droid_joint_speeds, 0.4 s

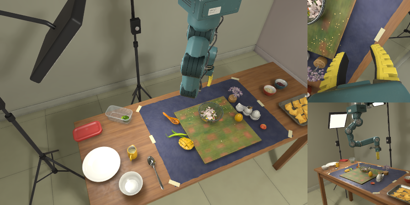R joints 40 -54 51 104 1 -102 8, 111 -167 134, 1 1 -100, 74 67 2, 54. Torso joints 438. Base. Camera -692 508 1070, 61 -25 -75, -38 -92 0

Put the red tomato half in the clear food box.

[1.36, 0.32, 0.04, -0.28, -0.01, -0.09, -1.32, 0.42, 0.000, 0.000, 0.000, 0.000]
